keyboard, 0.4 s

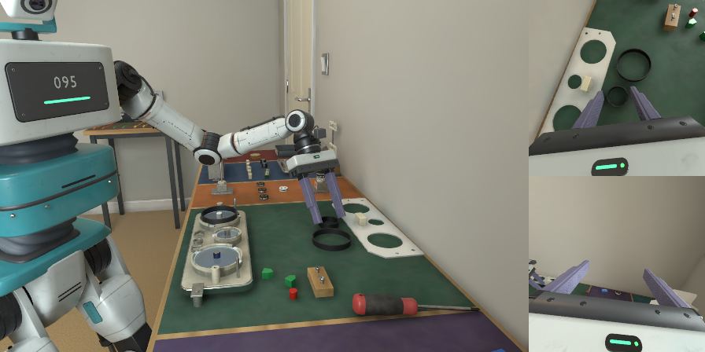R -205 -101 328, 100 7 6, 6 -11 -99, 128. L 154 369 844, 24 86 -45, -88 0 -48, 64. Base. Camera 395, -1 29 96, 100 3 0

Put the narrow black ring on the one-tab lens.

L> f1 s1 x17
